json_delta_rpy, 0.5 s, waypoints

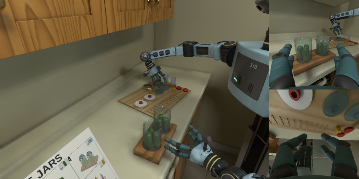R 397 -414 123, -53 28 -80, -45 -89 -1, 35, tips 18 -26 131, 19 26 131, -19 26 131, -19 -26 131. L 406 128 137, 53 -85 0, -85 -53 0, 112, tips 19 66 131, 19 -66 131, -19 -66 131, -19 66 131. Base. Camera 576 637 622, 1 -89 -46, -100 0 -3

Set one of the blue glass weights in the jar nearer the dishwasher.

{"right": {"position": {"x": -6.6, "y": -66.6, "z": -33.4}, "rotation": {"roll": -3.5, "pitch": -5.6, "yaw": 6.4}, "thumb": {"thumb_x": 0.0, "thumb_y": 0.4, "thumb_z": 0.2}, "index": {"index_x": 0.0, "index_y": -0.7, "index_z": 0.2}, "middle": {"middle_x": 0.0, "middle_y": 0.5, "middle_z": 0.2}, "ring": {"ring_x": 0.0, "ring_y": -0.5, "ring_z": 0.2}}, "left": {"position": {"x": 0.1, "y": 0.0, "z": 0.0}, "ring": {"ring_x": 0.0, "ring_y": 0.1, "ring_z": 0.0}}, "base": {"forward": -0.1, "left": 0.1, "turn_left": 0.0}}
